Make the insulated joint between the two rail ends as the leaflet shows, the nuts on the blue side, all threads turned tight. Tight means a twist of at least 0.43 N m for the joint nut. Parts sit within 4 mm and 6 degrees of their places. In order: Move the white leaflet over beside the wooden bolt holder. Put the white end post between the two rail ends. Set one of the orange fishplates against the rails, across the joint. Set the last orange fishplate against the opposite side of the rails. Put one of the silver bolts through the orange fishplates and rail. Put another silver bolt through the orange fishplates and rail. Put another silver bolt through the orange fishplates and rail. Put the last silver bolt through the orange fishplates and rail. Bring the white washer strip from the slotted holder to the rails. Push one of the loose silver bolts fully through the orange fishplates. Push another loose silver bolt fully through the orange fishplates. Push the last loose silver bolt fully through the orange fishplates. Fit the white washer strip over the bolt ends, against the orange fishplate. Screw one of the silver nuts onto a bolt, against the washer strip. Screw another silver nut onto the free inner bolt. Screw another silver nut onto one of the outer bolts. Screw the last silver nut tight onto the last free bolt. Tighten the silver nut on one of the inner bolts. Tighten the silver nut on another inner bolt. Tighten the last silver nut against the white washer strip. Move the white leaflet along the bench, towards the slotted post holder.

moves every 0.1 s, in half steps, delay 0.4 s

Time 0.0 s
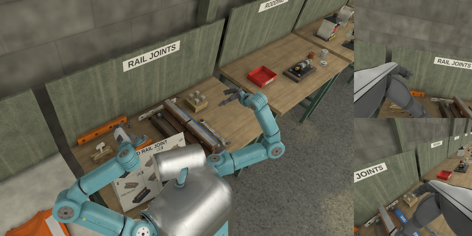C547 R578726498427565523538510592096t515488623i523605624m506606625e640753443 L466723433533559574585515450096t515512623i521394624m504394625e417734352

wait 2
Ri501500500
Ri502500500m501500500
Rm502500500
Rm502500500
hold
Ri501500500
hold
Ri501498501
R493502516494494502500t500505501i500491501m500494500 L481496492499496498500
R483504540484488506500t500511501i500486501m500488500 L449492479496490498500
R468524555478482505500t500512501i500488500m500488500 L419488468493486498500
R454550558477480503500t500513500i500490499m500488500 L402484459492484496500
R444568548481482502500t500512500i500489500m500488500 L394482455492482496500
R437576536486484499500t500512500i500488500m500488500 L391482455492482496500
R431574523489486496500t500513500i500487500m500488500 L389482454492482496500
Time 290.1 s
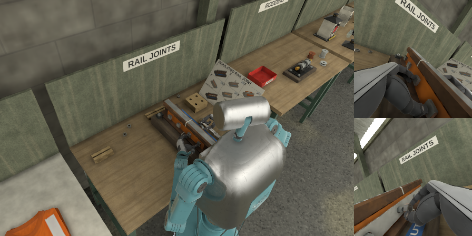C547 R564803515420532449440466572009t515530624i515563625m507545563e674784482 L545804485570534563567500426072t515497624i524410626m506410625e521803366

Re444542448
Re435540450 Lt501499501
Re427538452
Re420532457
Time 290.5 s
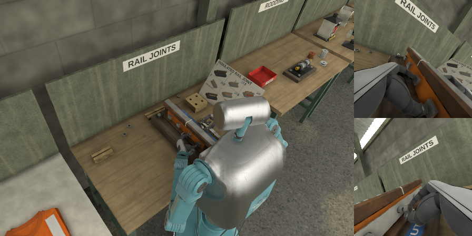C547 R564803515420532449440466572009t515530624i515563625m507545563e668792472 L545804485570534563567500426072t515497624i524410626m506410625e521803366

Re421526464
Re448514478 Lt502499500
hold
hold
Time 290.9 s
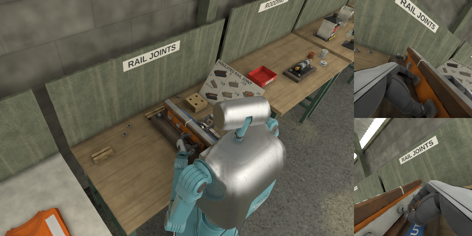C547 R564803515420532449440466572009t515530624i515563625m507545563e654801462 L545804485570534563567500426071t515496625i524410626m506410625e521803366

hold
hold
R500502500
R495502497500500503500e504500502 Lt502499500
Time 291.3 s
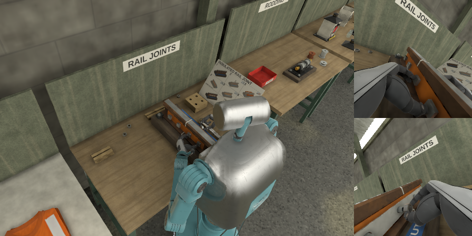C547 R564803515420532449440466572009t515530624i515563625m507545563e643804457 L545804485570534563567500426071t515497625i524410626m506410625e521803366

R491502495e507498502
R491502495497498503500e508498504
R492502494e509498505
R492502494e511498504
R492500494e510498502 Lt502499500
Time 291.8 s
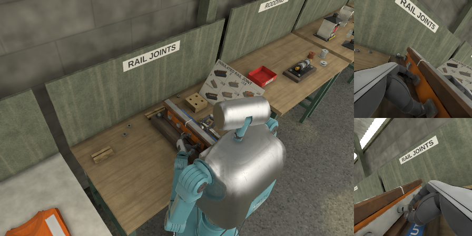C547 R564803514420532449440466572009t515530624i515563625m507545563e643804457 L545804485570534563567500426071t515496625i524410626m506410625e521803366

R492500494e510496502
R491500492e511496504
R491500492e511496504
R492500494e511498504
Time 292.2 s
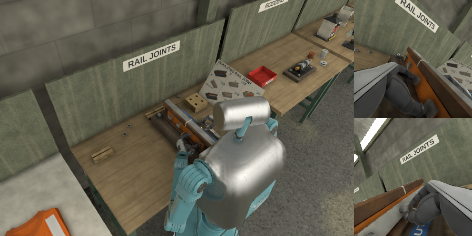C547 R562804513420530448440466572009t515530624i515563625m507545563e645804458 L545804485570534563567500426071t515496625i524410626m506410625e521803366

R495500497e508498504
hold
R499500498
Li500500499
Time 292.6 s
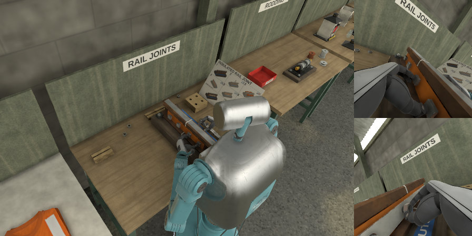C547 R560804511420530448440466572009t515530624i515563625m507545563e647803458 L545804485570534563567500426071t515496624i524410626m506410625e521803366

hold
R499500498491500495500
R500500500479500484500 Lt501499500
R498500501473500476500
R498500501470500473500
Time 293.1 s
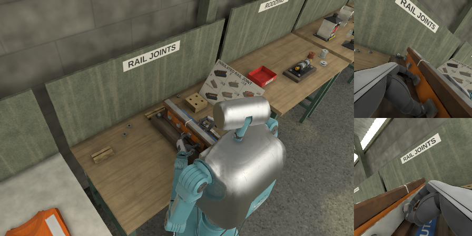C547 R559804511420530448440466572009t515530624i515563625m507545563e649803459 L545804485569534563567500426071t515496624i524410626m506410625e521803366

R498500501468500474500 Li500501501
R498500501468500474500
R498500501468500474500 Lt502500500
R498500501470500476500
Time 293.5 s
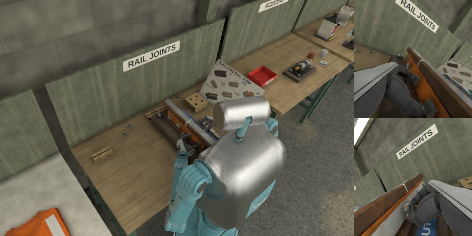C547 R559804511423531444437481576009t515530624i515563625m507545563e652802461 L545804485569534563567500426071t515496624i524410625m506410625e521803366

R501500504478500482500
R505500506 Li501500500
R507500505497500497500
hold
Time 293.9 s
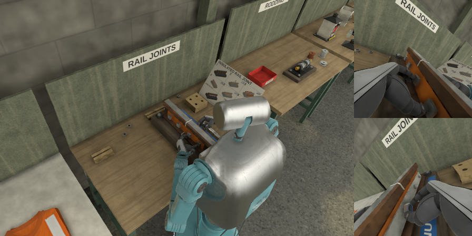C547 R559804511429531437437511576009t514530624i515563625m507545563e656799469 L545804485569534563568500426071t515496624i524410626m506410625e521803366

R504500505
Li499500500
hold
hold
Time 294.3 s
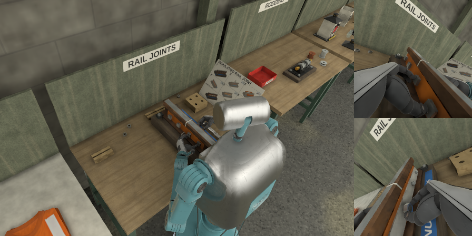C547 R560804511432530433438524575009t515529624i515563625m507545563e657798473 L545804485569534563567500426071t515496624i524410626m506410625e521803366

R500498500524506517500t501509497i502491497
R498496494545510530500t500502500i500498500
R499498493536508522500t500499500i500501500
R499496496515504509500t500498500i500501500
R507484489t500498500i500502500
R516478482t500498500i500502500 Lt501500501i501500500
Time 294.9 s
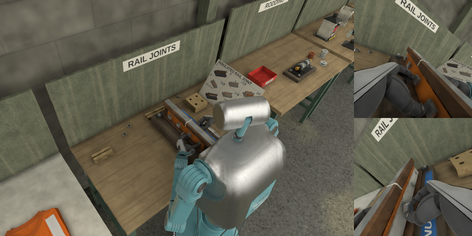C547 R559804511430532436438517577009t515529624i515563625m507545563e657799471 L545804485569534563567500426071t515496624i523410626m506410625e521803366

R514510483t500497500i500502500
R503546495i500500499e490506482
R482548520i500498499e471512508
R468516537i500495499
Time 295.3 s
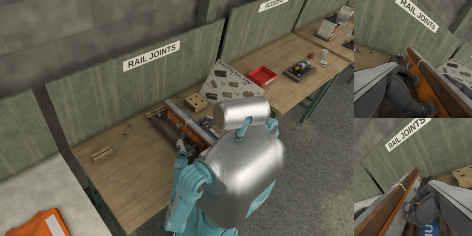C547 R559802510424534445440498580013t515527624i515566626m507545563e657799463 L545804485569534563567500426072t515497624i523410626m506410625e521803366

R474472532i500499500m500499503
R494446508500500500500m500499506
R518454480t503502500i500501500 Lt501499499
R532484463t506506500
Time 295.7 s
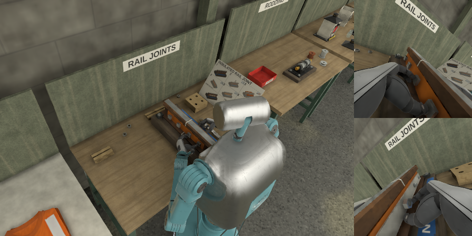C547 R560807510424534444440498580017t514525624i515570625m507545563e656800461 L545804485570534563567500426071t515496625i524410626m506410625e521803366

R527530470m500500502 Li499500500
R508554491t501501500m500499503
R484550518m499500504
R468518537 Lt501500500
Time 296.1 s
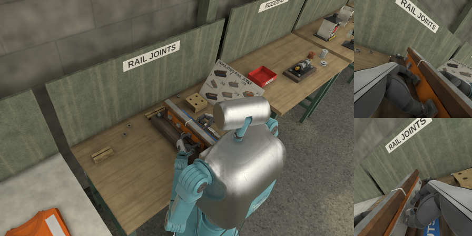C547 R558800512424534444440498580019t513522624i515569625m507543568e655800466 L545804485569534563567500426072t515497625i524410626m506410625e521803366

R474472532t499499500
R492446509m500500502
R518454480t502502500m500500501e517494489 Li501501500
R533484465t505506500 Lt501500501
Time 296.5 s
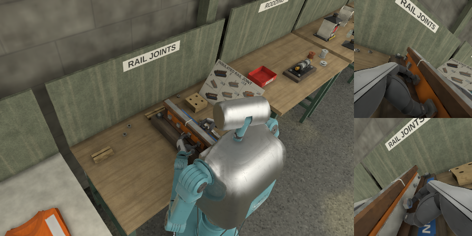C547 R560807510424534444440498580017t516525624i515570625m507543571e656800462 L545804485569534563567500426071t515496624i523410626m506410625e521803366

R526528468t502503500 Lt501500501
R507554489m500501501
R484550518
R466518538
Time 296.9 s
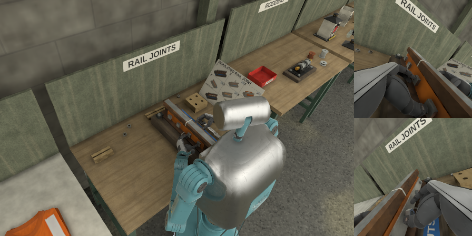C547 R558800512424534444440498580019t514522624i515570625m506543573e655800466 L545804485569534563568500426071t515496624i523410625m506410625e522803366

R474472532t500499500
R494446508
R518454480
R533486465t505506499
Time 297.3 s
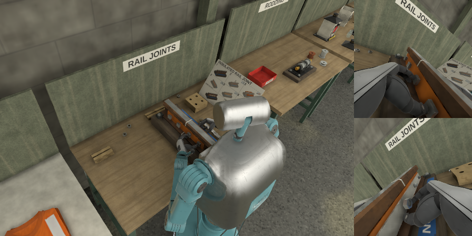C547 R560807509424534444440498580017t515525624i515571625m506543574e656800461 L545804485570534563567500426071t515497625i524410625m506410625e521803366

R527528470t502503500
R508554491t500501500
R484550518e472512507 Lt501500499
R466516538
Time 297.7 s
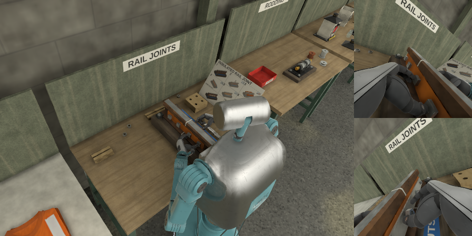C547 R558800512424534444440498580020t514522625i515570625m506544574e656800466 L545804485569534563567500426071t515496625i524410625m506410625e521803366

R473472530
R494446508
R518454480
R532480463t505506499 Lt500500501
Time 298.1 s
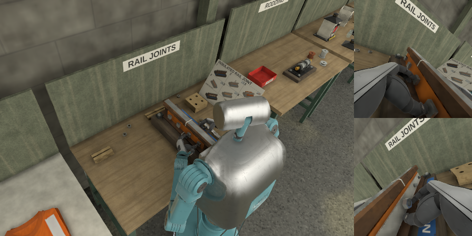C547 R560807510424534444440498580018t515524624i515571625m506544574e656800462 L545804485570534563567500426071t515496625i524410625m506410625e521803366

R527498470t502503500
R511500488t501501500
hold
hold
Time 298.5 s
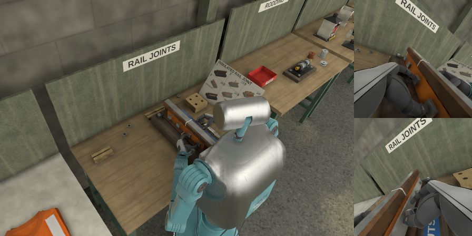C547 R558800512424534444440498580020t514522625i515570625m506544574e655800466 L545804485569534563568500426071t515496624i524410625m506410625e522803366

hold
hold
hold
R500502500
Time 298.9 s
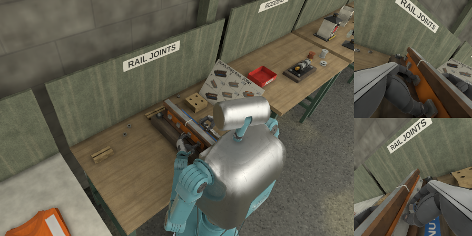C547 R561799508424534444440498580017t515525624i515570625m506544574e659799462 L545804485570534563567500426071t515496625i524410625m506410625e521803366

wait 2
R500532500 Lt501501499
R497558503
R481552518
R468514537i499495500
R476470530i500498500
R495446509e498498520
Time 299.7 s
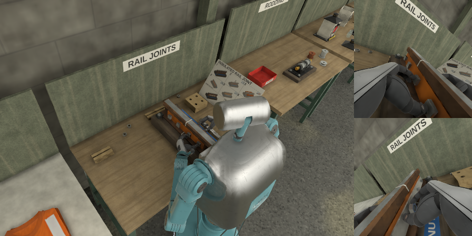C547 R561801508424534445441497580018t516525624i516571625m506544574e658799461 L545804485570534563567500426071t515496625i524410625m506410625e521803366

R518454480t502502500i500500499 Lt500500501
R532484463i500501500
R526528468
R506554492
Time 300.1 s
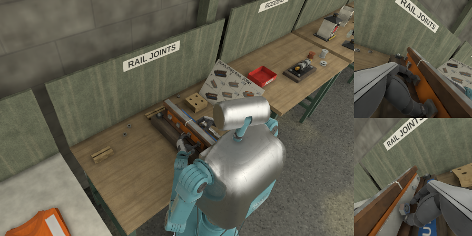C547 R556805513425534444440498580019t513522625i515569626m506544574e654800466 L545804485569534563567500426072t515497624i524410625m506410625e521804366

R484550518i499497500
R468516537
R474472532
R492446509
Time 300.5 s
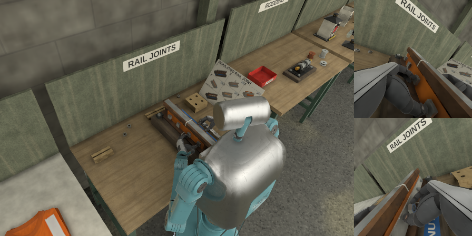C547 R561801508424534445441497580019t515524625i516572626m506544574e658799461 L545804485569534563567500426071t515496625i524410625m506410625e521803366

R518454480
R535484464t505506499
R527530470e517496455
R506554492t500501500
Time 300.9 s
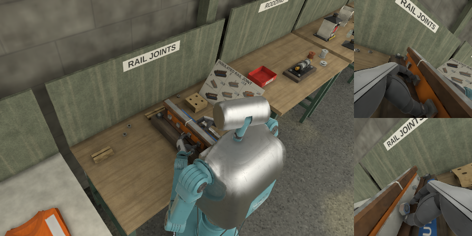C547 R556805513424534444440498580019t513522625i515569626m506544574e654801466 L545804485570534563567500426072t515497625i524410625m506410625e521803366

R483550517 Lt501500500
R468516537i500496499
R474472532
R494446508 Lt501499500
